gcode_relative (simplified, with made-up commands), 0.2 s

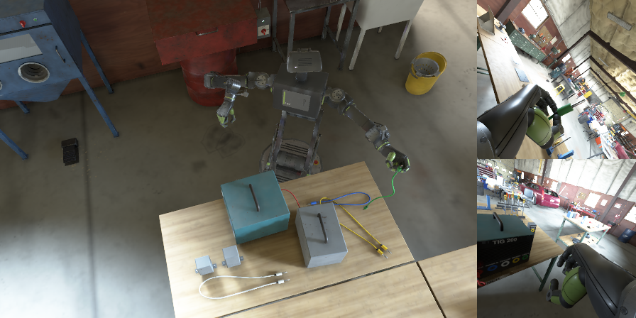R 403 -300 338, 34 24 -91, 91 -34 25, 16, tips 17 25 106, 17 68 107, 6 44 74, -10 40 66, -22 39 59. L 553 574 555, 99 16 -3, 16 -99 -1, 0, tips 18 -36 106, 19 -53 108, 7 -45 63, -10 -43 56, -21 -41 51. Base. Camera 1492 265 2040, -46 -22 -86, -35 94 -6

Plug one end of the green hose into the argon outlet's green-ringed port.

T1 G91 G1 X0.0 Y0.0 Z0.0 A0.0 B0.0 C0.0 S15.8
